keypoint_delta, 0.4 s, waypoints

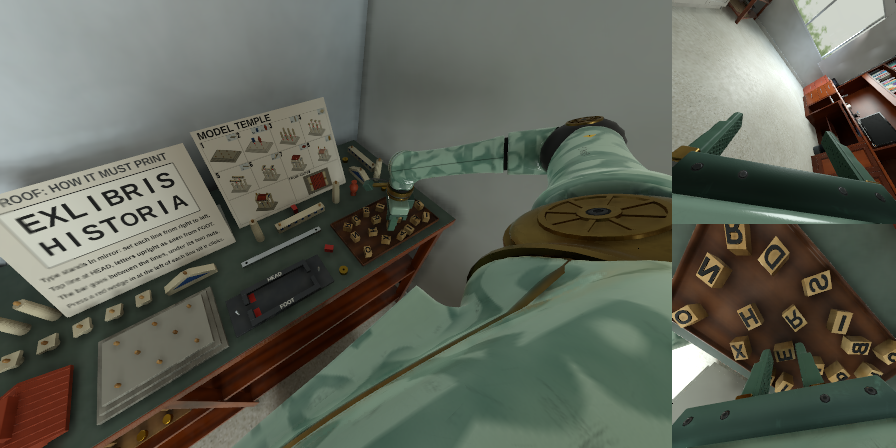R 172 548 449, 1 100 -1, 5 1 100, 33. L -239 755 -382, 29 25 -92, -66 -65 -38, 110. Base. Head -38 51. Camera 1382, 0 78 63, 100 0 0

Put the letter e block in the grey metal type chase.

R499506500501500501501500501 B500500500
